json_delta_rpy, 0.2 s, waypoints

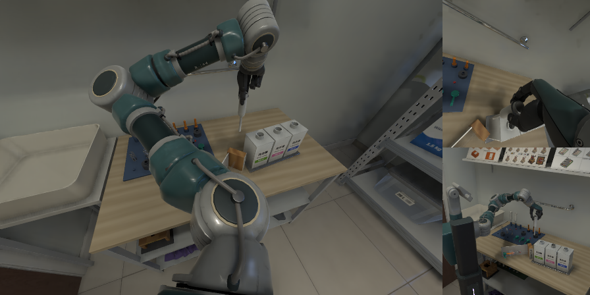R 36 -567 326, 0 1 -100, -7 -100 -1, 19, tips 15 28 124, 23 61 126, 6 63 125, -10 43 56, -22 42 51. Base. Head -84 45. Camera 60 -86 565, 7 -70 -71, -99 -10 0

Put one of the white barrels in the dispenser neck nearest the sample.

{"arm": {"position": {"x": -58.1, "y": -0.9, "z": 5.5}, "rotation": {"roll": -0.7, "pitch": 0.2, "yaw": 0.0}, "grip": 0.04, "thumb": {"thumb_x": 2.2, "thumb_y": 14.3, "thumb_z": -3.4}, "index": {"index_x": -1.0, "index_y": -10.1, "index_z": -2.9}, "middle": {"middle_x": -0.1, "middle_y": -4.9, "middle_z": -2.0}, "ring": {"ring_x": -0.1, "ring_y": 0.3, "ring_z": -0.1}, "little": {"little_x": 0.9, "little_y": -1.4, "little_z": 1.2}}, "base": {"forward": -0.3, "left": -0.1, "turn_left": 0.0}, "head": {"pan": 0.3, "tilt": 0.0}}
